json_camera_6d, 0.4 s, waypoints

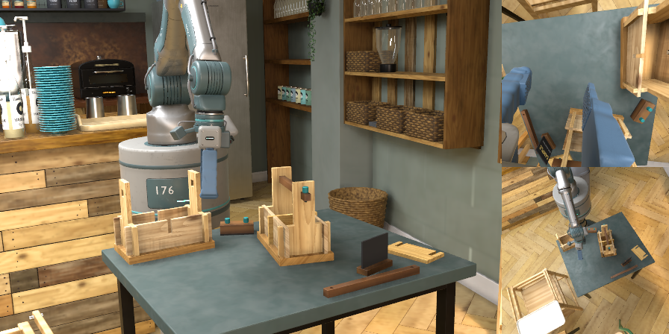R -95 54 1304, -3 99 15, -9 -15 98, 80. Base. Camera 481, -3 -98 -19
{"arm": {"position": [-0.095, 0.054, 1.304], "rotation": [-0.995, -0.017, -0.097, -0.093, -0.152, 0.984], "gripper": 0.080}, "base": [0.000, 0.000, 0.000]}

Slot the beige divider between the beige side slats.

{"arm": {"position": [0.056, 0.024, 1.275], "rotation": [-0.974, -0.006, 0.225, 0.223, -0.160, 0.961], "gripper": 0.080}, "base": [0.000, 0.000, 0.000]}
